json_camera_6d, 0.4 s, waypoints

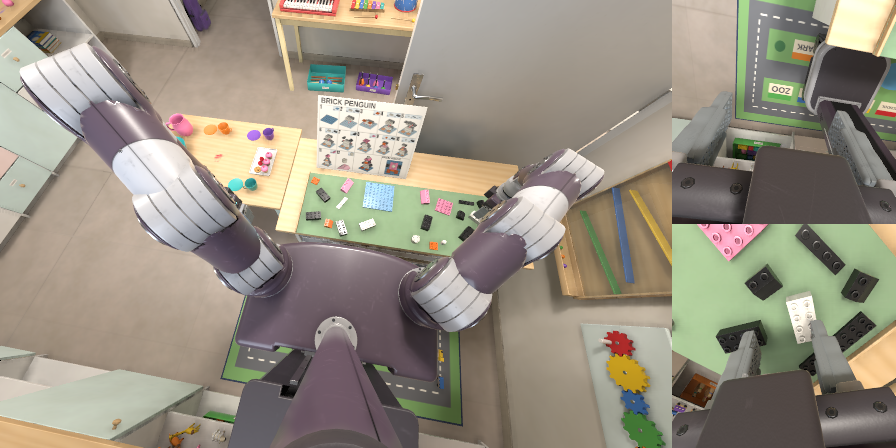R 570 -52 871, -2 37 93, 77 -59 26, 50. L -335 -27 746, 0 36 93, 99 16 -6, 94. Base. Camera 894, 0 -36 -93
{"right": {"position": [0.570, -0.052, 0.871], "rotation": [-0.643, -0.716, 0.272, 0.765, -0.591, 0.256], "gripper": 0.050}, "left": {"position": [-0.335, -0.027, 0.746], "rotation": [0.172, -0.918, 0.356, 0.985, 0.161, -0.061], "gripper": 0.094}, "base": [0.000, 0.000, 0.000]}

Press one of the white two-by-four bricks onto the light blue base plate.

{"right": {"position": [0.597, -0.045, 0.898], "rotation": [-0.698, -0.670, 0.253, 0.716, -0.651, 0.253], "gripper": 0.050}, "left": {"position": [-0.335, -0.027, 0.746], "rotation": [0.164, -0.920, 0.357, 0.987, 0.152, -0.060], "gripper": 0.094}, "base": [0.000, 0.001, 0.000]}
